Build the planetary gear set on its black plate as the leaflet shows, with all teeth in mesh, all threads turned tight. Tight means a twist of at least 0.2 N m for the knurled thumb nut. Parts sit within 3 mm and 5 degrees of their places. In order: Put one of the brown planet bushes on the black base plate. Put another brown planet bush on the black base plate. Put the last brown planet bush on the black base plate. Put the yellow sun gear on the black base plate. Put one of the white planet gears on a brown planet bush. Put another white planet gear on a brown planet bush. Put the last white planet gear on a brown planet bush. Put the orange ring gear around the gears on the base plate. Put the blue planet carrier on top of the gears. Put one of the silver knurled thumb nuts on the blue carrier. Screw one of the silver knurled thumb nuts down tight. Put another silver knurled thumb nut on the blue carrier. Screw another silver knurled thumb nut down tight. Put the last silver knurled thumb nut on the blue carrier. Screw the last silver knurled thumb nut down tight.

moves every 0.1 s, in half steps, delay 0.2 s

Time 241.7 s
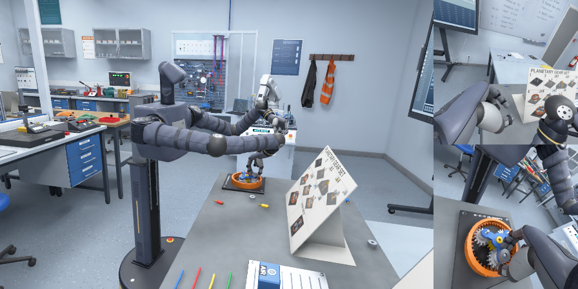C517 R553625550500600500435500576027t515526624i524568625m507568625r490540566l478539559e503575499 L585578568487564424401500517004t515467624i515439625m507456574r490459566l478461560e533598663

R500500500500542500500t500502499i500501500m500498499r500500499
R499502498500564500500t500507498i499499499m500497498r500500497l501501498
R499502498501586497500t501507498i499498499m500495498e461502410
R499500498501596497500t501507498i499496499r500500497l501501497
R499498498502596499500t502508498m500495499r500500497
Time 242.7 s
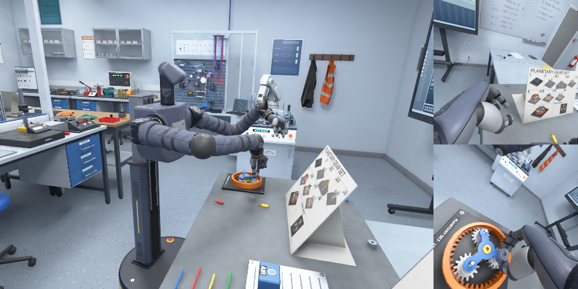C517 R553625550500600500551500586021t513531623i524566625m506566625r490540560l479540554e489563471 L585578569487564424401500517004t515467624i515439625m507456574r490459566l478461560e533598663

R498500501500566500500r500501498l500501498e500508500
R500500500499576498500e508554505
R501500497500586500500e517558517
R502500495500594500500i499495499m500493498r500501499l500501499
R501498497499598498500
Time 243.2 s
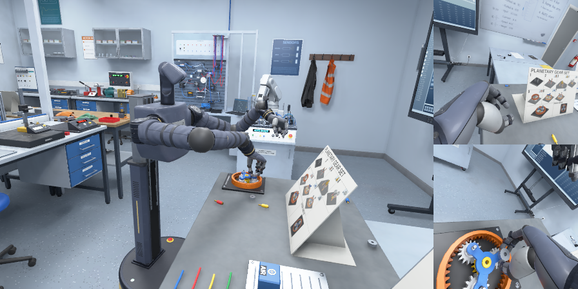C517 R553625551500600500593500536020t515531623i524565625m506566625r490541557l478541552e491566473 L585578569487564424401500517004t515467624i515439625m507456574r490459566l478461560e533598663

R502498499499600498500
R501500504500598500500t504510498i498491498m500498500r499502499e543500582
R501500504500598500500e540492586
R504498505500596500500t508511498i499494498m500499500
R503498503500580500500
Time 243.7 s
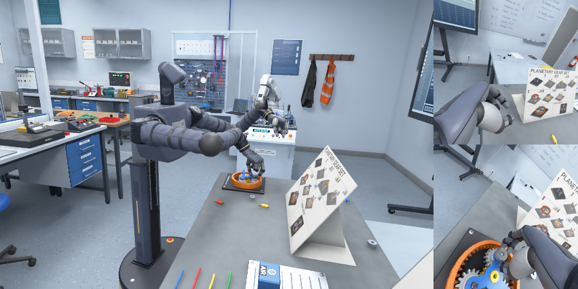C517 R553625550500600501585500447018t512530624i524564625m506561624r490543556l478542551e500568491 L585578568487564424401500517004t515467624i515439625m507456574r490459566l478461560e533598663

R503500503500558500500t510512497
R505500502501532502500
R505500502501512502500t512512497
hold
hold
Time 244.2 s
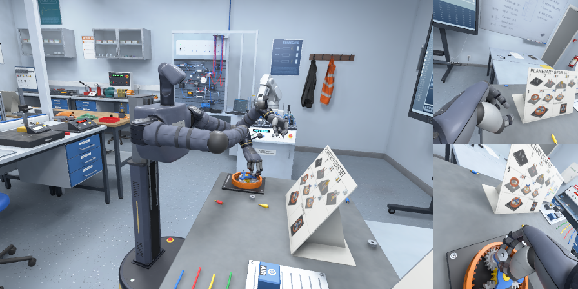C517 R553625550500600500544500410019t513529624i524564625m506561624r490543556l478542551e504572502 L585578568487564424401500517004t515467624i515439625m507456574r490459566l478461560e534598663

R500500500m500498499
hold
hold
hold
R500500500500500500500
